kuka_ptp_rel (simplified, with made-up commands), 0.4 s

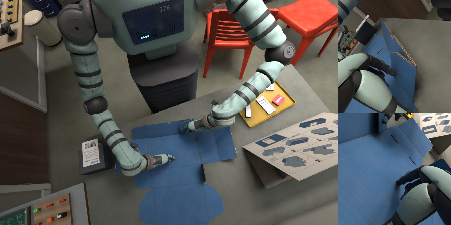R joints 28 22 -24 76 89 -88 -40, 455 -124 11, 1 0 -100, 9 100 0, 60, tips 15 -10 102, 13 88 104, 5 37 63. L joints 47 42 -72 98 98 -48 -32, 358 48 38, -1 -7 -100, 8 99 -7, 56, tips 13 11 103, 13 -80 106, 5 -37 62. Torso joints 329. Base. Camera 555 -33 803, -38 -1 -93, 25 96 -11

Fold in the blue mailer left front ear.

R: PTP_REL {A1 -0.06, A2 0.03, A3 0.00, A4 0.13, A5 -0.01, A6 -0.01, A7 0.06}
R: GRIP(44.9)
R: SET_thumb({thumb_x -1.3, thumb_y 1.0, thumb_z -0.5})
L: PTP_REL {A1 1.08, A2 1.99, A3 2.63, A4 -3.72, A5 8.48, A6 -3.43, A7 -6.74}
L: GRIP(55.4)
